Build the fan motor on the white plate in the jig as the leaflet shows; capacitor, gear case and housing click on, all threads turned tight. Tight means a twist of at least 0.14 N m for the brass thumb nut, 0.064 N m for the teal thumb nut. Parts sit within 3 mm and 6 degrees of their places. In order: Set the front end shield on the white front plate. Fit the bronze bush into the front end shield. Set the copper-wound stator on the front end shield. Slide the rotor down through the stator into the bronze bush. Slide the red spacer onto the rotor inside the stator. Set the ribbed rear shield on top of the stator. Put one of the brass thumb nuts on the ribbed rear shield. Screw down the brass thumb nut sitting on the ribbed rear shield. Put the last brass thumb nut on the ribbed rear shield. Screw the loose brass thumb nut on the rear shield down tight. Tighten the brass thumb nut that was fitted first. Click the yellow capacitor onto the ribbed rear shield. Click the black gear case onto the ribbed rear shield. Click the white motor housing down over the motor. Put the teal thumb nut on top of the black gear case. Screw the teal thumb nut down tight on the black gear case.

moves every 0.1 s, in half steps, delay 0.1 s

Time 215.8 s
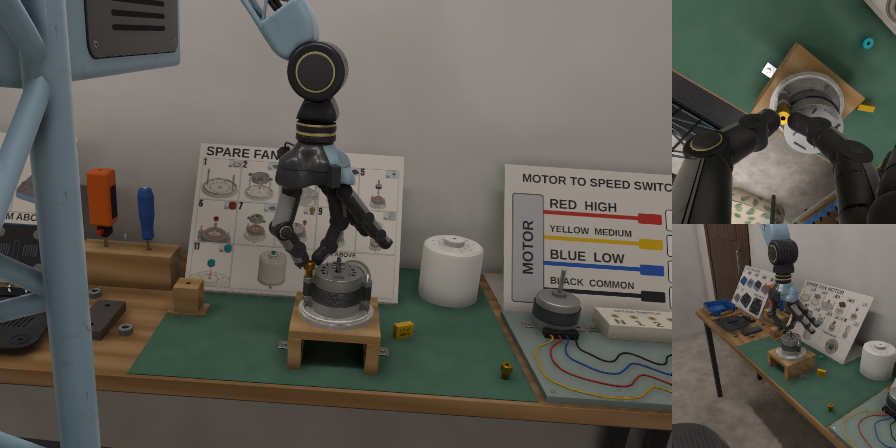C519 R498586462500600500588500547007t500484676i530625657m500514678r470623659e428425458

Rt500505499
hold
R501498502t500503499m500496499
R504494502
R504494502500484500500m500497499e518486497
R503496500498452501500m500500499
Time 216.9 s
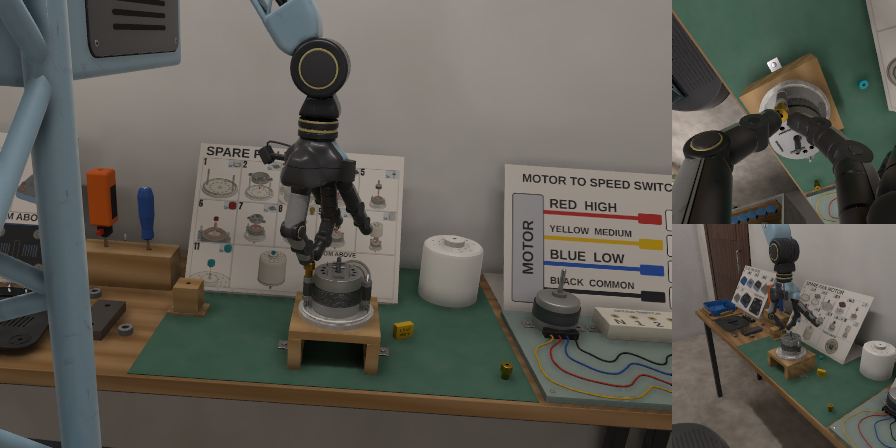C519 R499584463500600500539500592006t500484675i530625657m500514678r470623659e433420457

R500500500500416500500e519486495
R497500500498416501500
R499498498498418501500
R499500498501418502500
R499500498501416502500
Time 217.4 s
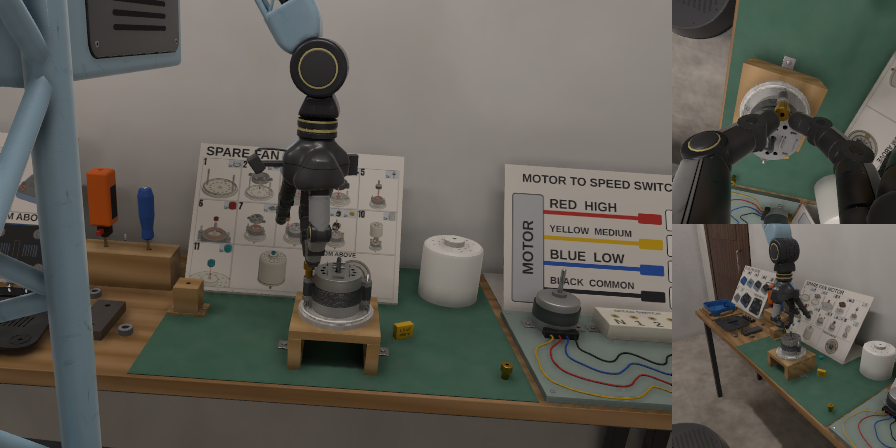C519 R499584463500600500464500593008t500483675i530625657m500515678r470623659e438417456

R500500500500416500500
R498500501500416500500
R497500500500418500500
R500500497498418501500
R500500497498416501500
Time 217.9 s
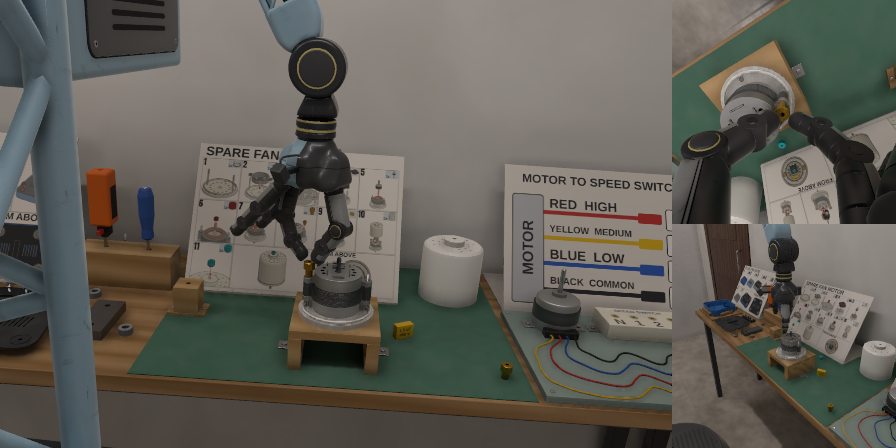C519 R498584463500600500409500541008t500483675i530625657m500515678r470623659e443414455

R500500500500414500500
R500500500501414502500
R500500497501414502500e543482487
R500500497501412502500
R502500499500410500500e545482486
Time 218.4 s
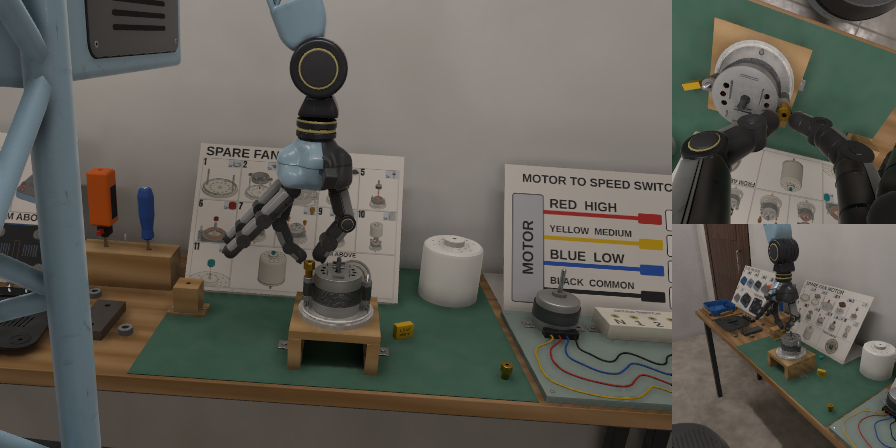C519 R498584462500600500407500464008t500483675i530625657m500515678r470623659e453410452

R500498500500408500500
R500500500498404501500
R500500497500400503500
R500500500501398502500e561484478
R502500499501394502500
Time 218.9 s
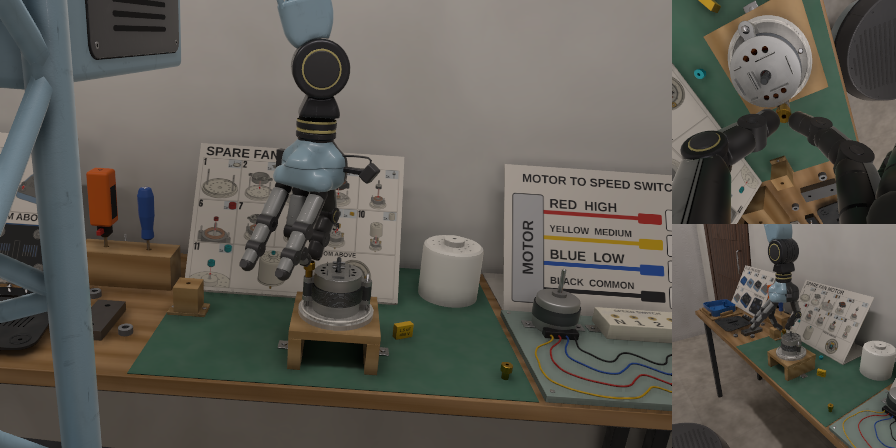C519 R498584462500600500470500405008t500483675i530625657m500515678r470623659e466405448

R502500499501392502500
R500500500500392500500e550488479
R501500502500412500500
R501498502500454503500
hold
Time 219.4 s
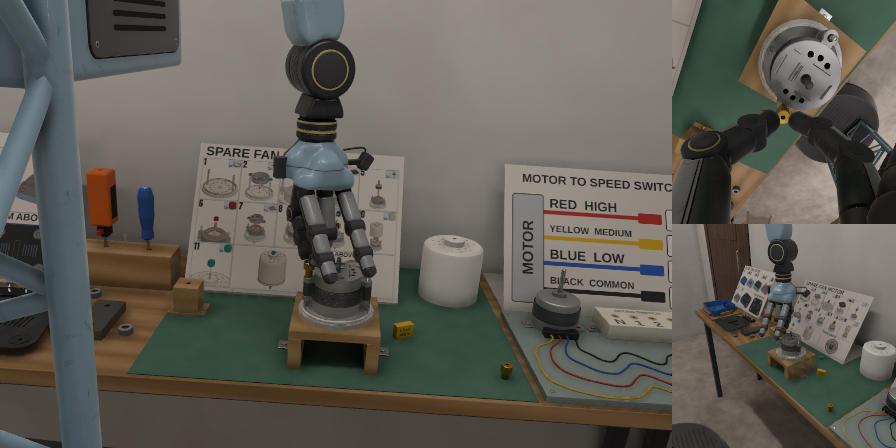C519 R499584462500600500555500417008t500483675i530625657m500515678r470623659e476404444

R500500500500502500500
hold
hold
R497504500m500499499r500502498
R496510498t500503499i500499501m500493497r500501499
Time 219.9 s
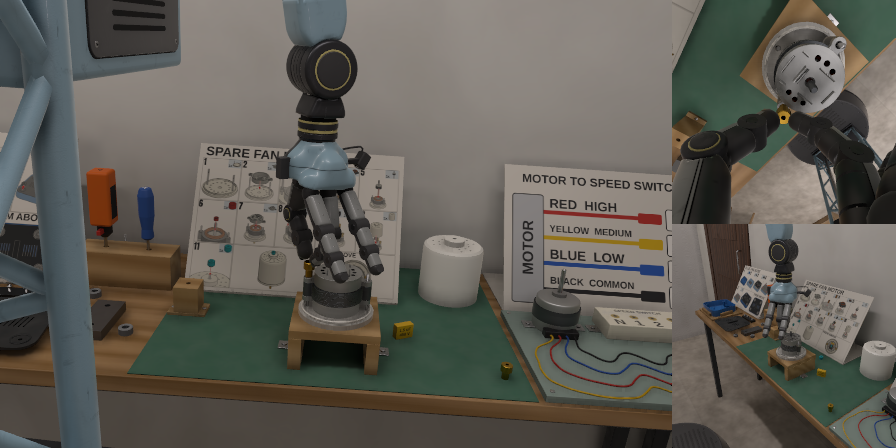C519 R499584462500600500556500417008t500483675i530625657m500515678r470623659e476404444

R496514498500510500500t500500501i500500499m500499500r500502498
R497512500500532500500t500503499i500499500m500495499r500502498
R497510500500550500500t500504499i500499501m500494499r500500499
R497508500500558500500i500499500m500494498r500499500
R499508498500558500500t500503499i500501499
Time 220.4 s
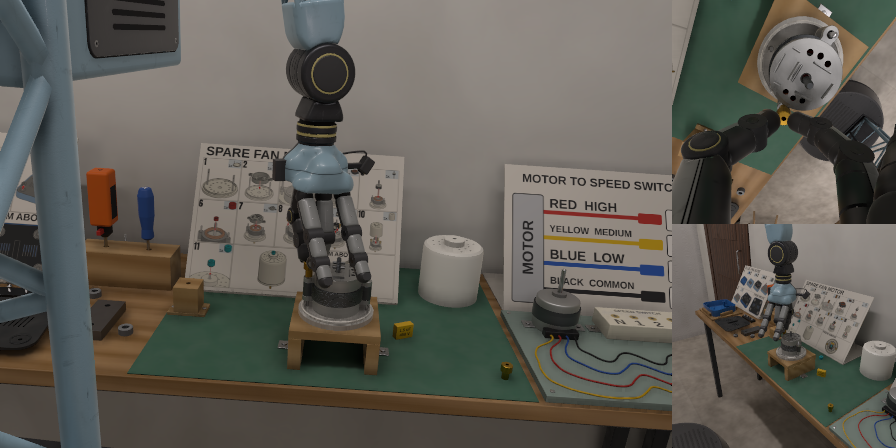C519 R499586462500600500533500406006t500484675i530620661m500514677r470620662e474405445

R497508500500558500500r500502498
R497508500499558498500i500496503
R497508500499558498500
R497508500500558500500
R497506500500558500500r500504497
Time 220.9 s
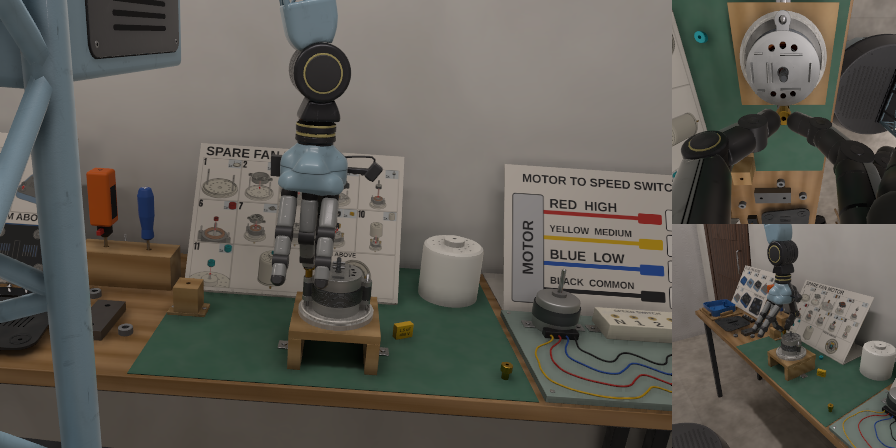C519 R498586462500600500481500402006t500484675i530617663m500513677r470616665e466406448

R497506500500558500500
R497508500500558500500
R499508498498558501500m500495499
R497506500498558501500
R497508500499558498500
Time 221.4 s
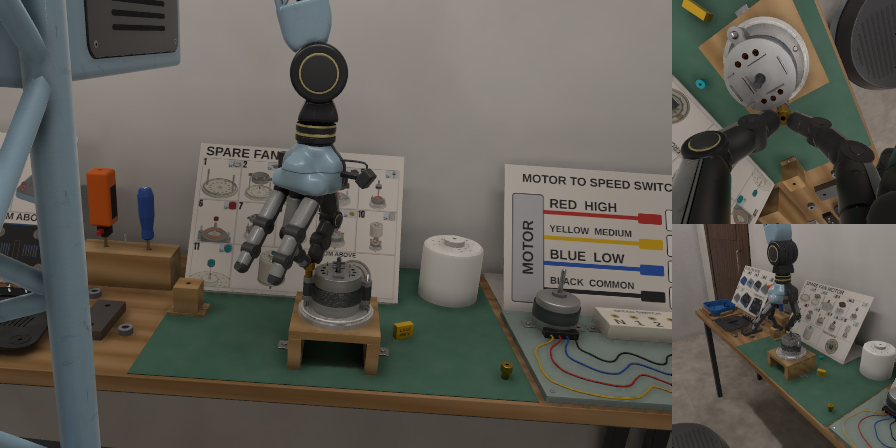C519 R498586462500600500434500425006t500484675i530616664m500513677r470619662e457409451

R497508500499558498500
R498506501500558500500
R500508500500558500500
R499508498500558500500
R500506500499558498500
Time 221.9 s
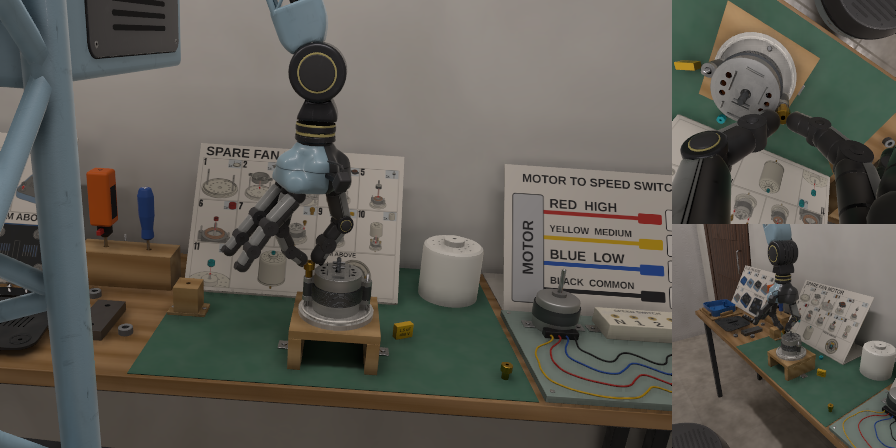C519 R498586462500600501405500468006t500484675i530616664m500513677r470619662e450412454

R498508501499558498500
R498508501500558500500
R500506500500558500500
R500508500500558500500
R498508501500558500500
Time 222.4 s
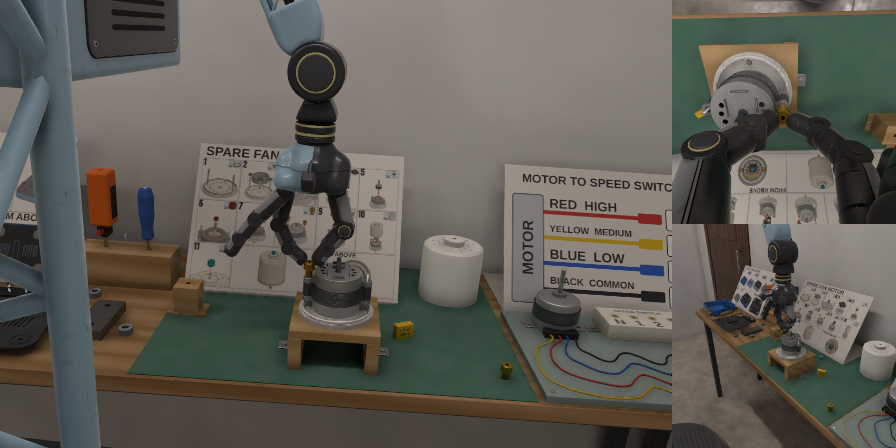C519 R498586463500600500402500521006t500484675i530616664m500513677r470619662e444415455

R500506500500558500500
R500508500500558500500
R498508501500558500500
R498506501500558500500
R500508500500558500500
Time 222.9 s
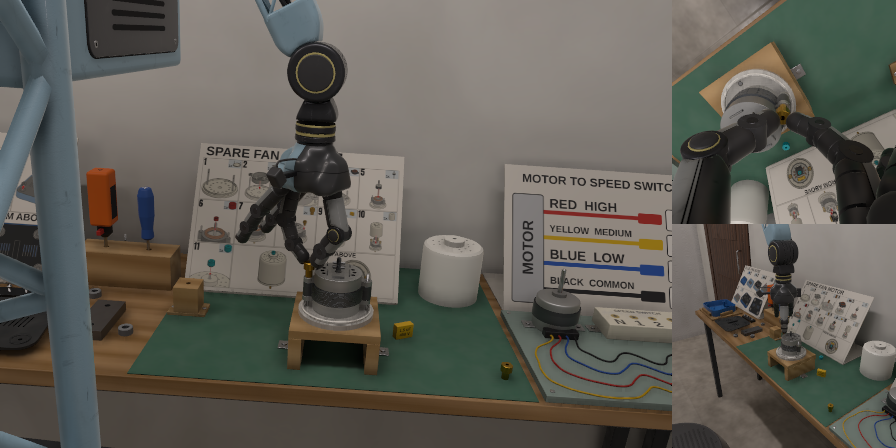C519 R498586463500600500426500567005t500483675i530616664m500512677r470619662e440417456

R500508500500558500500
R498506501500558500500
R500508500500558500500
R500508500500558500500
R500506500500558500500
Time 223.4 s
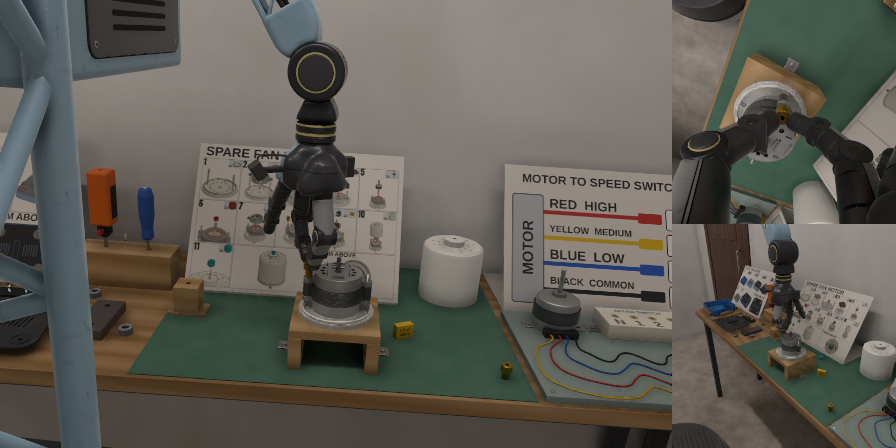C519 R498586463500600500470500595006t500484675i530616664m500512677r470619662e437419457

R498508501500558500500
R498508501500558500500
R498506501500558500500
R500508500500558500500
R500508500500558500500
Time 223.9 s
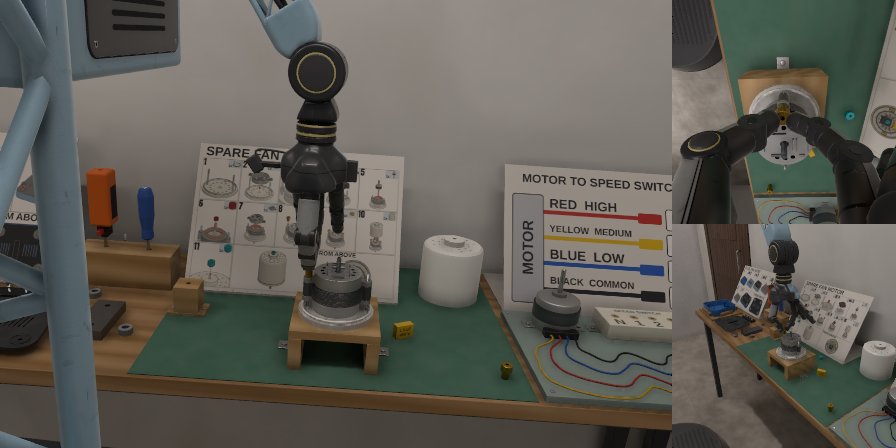C519 R498586463500600500522500598005t500484675i530616664m500512677r470619662e434421457

R500506500500558500500
R500508500500558500500
R498508501500558500500
R498506501500558500500
R500508500500558500500
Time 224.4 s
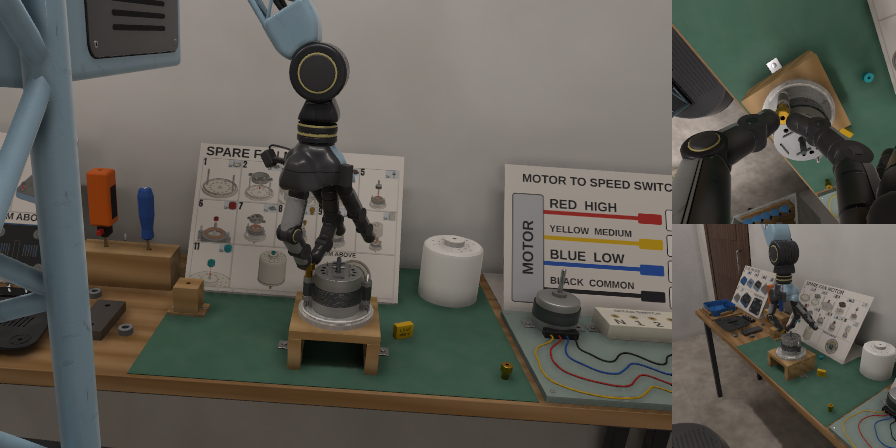C519 R499586463500600500568500573006t500484675i530616664m500512677r470619662e433422458

R500508500500558500500
R498508501502540499500
hold
R500508503500504500500
hold
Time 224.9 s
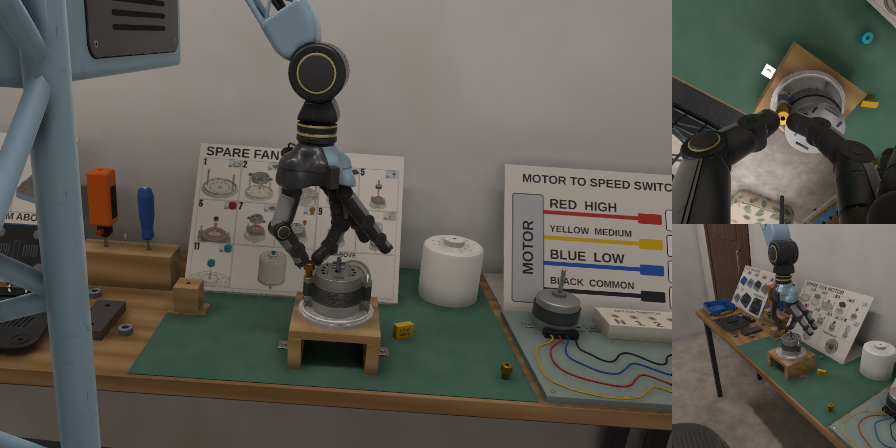C519 R499586462500600500589500546006t500484675i530616664m500513677r470619662e432423458

hold
R501494502
R502488503500494500500m500497499
R501492504500464500500t500504499i500499501
R500498503500434500500t500497501i500508493m500505502r500505495
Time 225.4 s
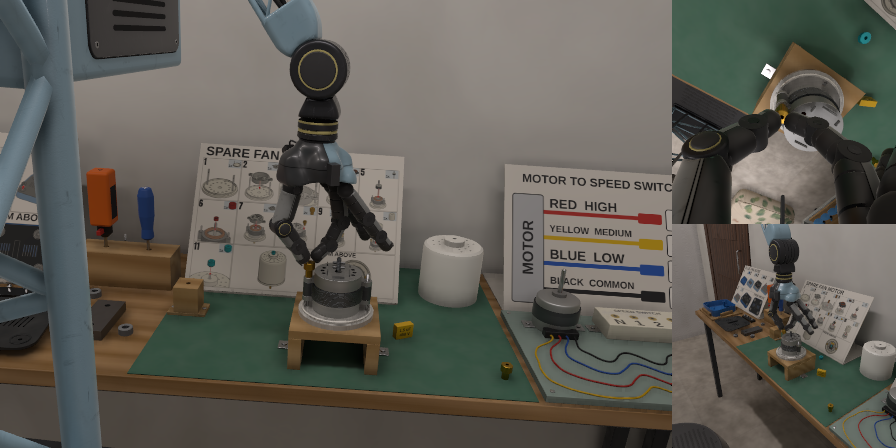C519 R499584463500600500587500550000t500486674i530616664m500510676r470619662e432421457

R500500500501418502500
R502500499500432503500
R500500500498466501500r500505496
R498500501500490500500
Ri500501500
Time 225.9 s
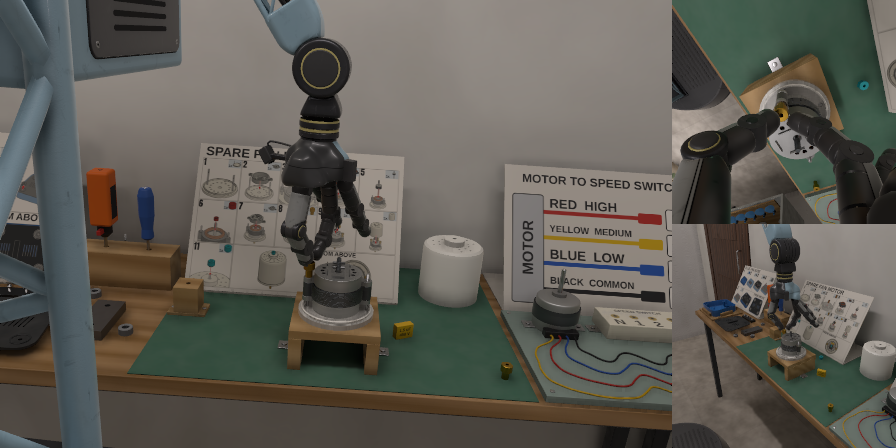C519 R499584463499600500551501586008t500483675i530624657m500514678r470621661e434420457

hold
R500500500500500500500
R500496500
R500494500r500502498
R502494499500476500500
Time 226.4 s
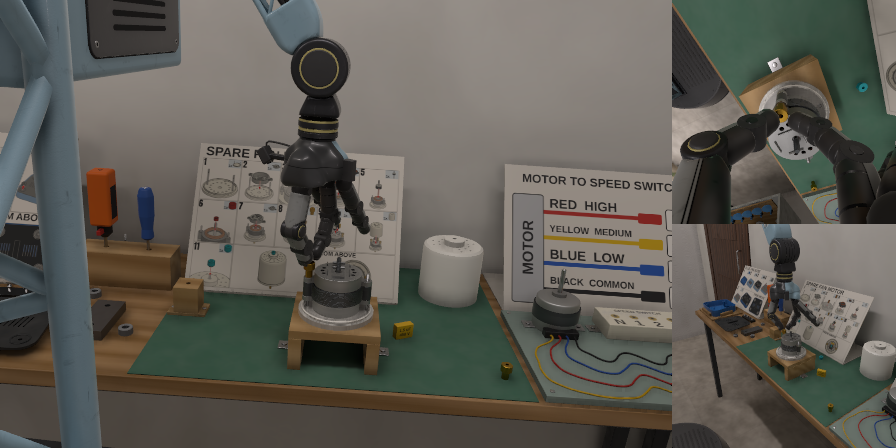C519 R499584463500600500550500586008t500483675i530625657m500514678r470623659e434419457

R500496500500442500500
R498498501500420500500r500503497
R499500498500414500500
R500502497500416500500
R499500498500416500500
